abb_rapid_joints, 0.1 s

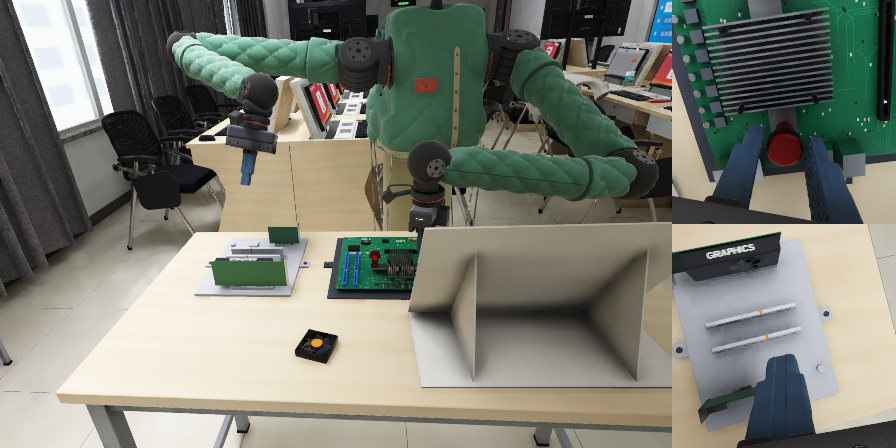R joints 44 101 -50 137 -113 74 50, 516 -551 1010, 32 -23 -92, -14 -97 19, 0. L joints 63 14 -76 103 -115 102 145, 655 -145 866, 0 0 -100, -89 45 0, 31. Torso joints 673. Base. Camera 1452 -335 1325, -90 -1 -43, 2 100 -5
T_ROB_R: MoveAbsJ [43.6,101.1,-50.4,137.2,-112.9,74.4,50.3], vmax, fine, tool0;
T_ROB_R: g_MoveTo 0.0;
T_ROB_L: MoveAbsJ [63.3,14.4,-75.6,102.8,-114.5,101.9,145.5], vmax, fine, tool0;
T_ROB_L: g_MoveTo 31.3;
Set_torso [672.6];
Set_base [0.0,0.0,0.0];

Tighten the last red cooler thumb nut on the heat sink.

T_ROB_R: g_MoveTo 0.1;
T_ROB_L: MoveAbsJ [63.3,14.4,-75.7,102.8,-114.5,101.9,145.3], vmax, fine, tool0;
T_ROB_L: g_MoveTo 0.3;
